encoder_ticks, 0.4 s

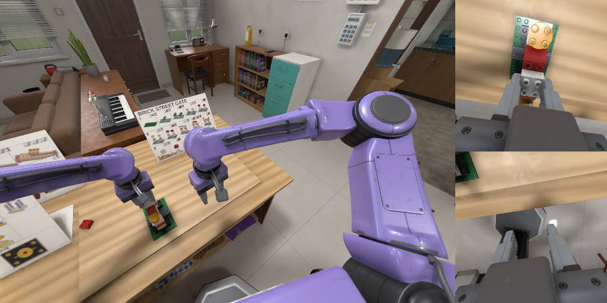R joints 122 28 74 115 -36 -94 87, 378 -34 242, 0 0 -100, 37 -93 0, 45. L joints 135 39 37 114 -45 -71 93, 460 198 159, 1 0 -100, 36 -93 0, 31. Torso joints 714. Base. Camera 126 -21 673, 69 -18 -70, -25 -97 0
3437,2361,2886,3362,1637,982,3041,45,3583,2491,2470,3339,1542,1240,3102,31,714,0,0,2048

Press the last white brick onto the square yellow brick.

3438,2362,2887,3361,1640,980,3041,45,3588,2492,2468,3342,1549,1239,3099,0,713,0,0,2048
